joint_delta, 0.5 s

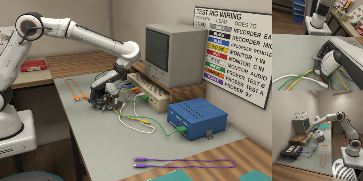R joints 17 28 85 -42 125 161, 498 -162 -1, -6 -22 -97, -79 60 -9, 6, tips 24 47 155, 25 86 157, 9 62 105, -14 57 93, -30 56 85. Torso joints 355. Base. Camera 223 -1093 519, 39 83 -40, 90 -43 0

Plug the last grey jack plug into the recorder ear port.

R500500501501498501494t500505499i500495500m500500499r500500499l500500500
